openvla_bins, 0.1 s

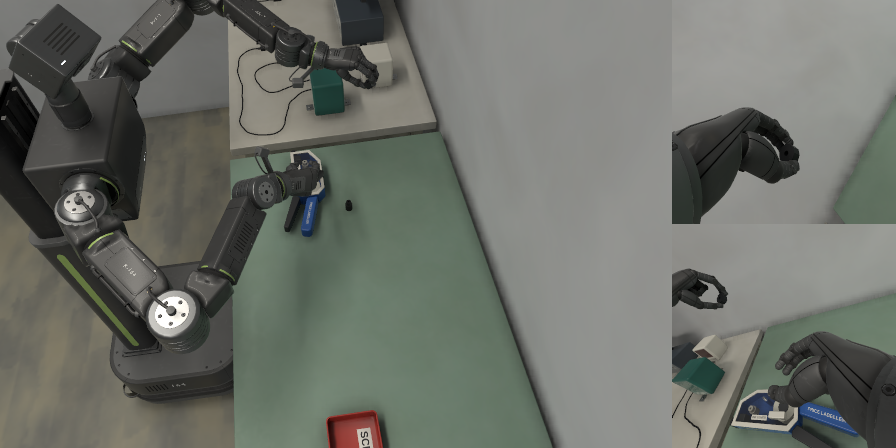R -75 -135 1247, -4 -41 91, 99 8 8, 22, tips 13 22 105, 20 56 105, 5 57 105, -9 33 56, -18 33 50. L 77 -338 1280, 69 45 57, -69 16 71, 18, tips 13 -24 104, 20 -54 105, 6 -54 106, -9 -36 47, -18 -35 43. Base. Camera 1080, -6 -60 -80

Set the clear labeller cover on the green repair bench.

124 125 135 110 131 119 70 128 128 128 128 128 128 128 128 128 128 128 128 128 128 128 128 128 128 128 128 128 9 128 128 128 128 128 128 128 128 128 128 128 128 128 128 128 128 128 128
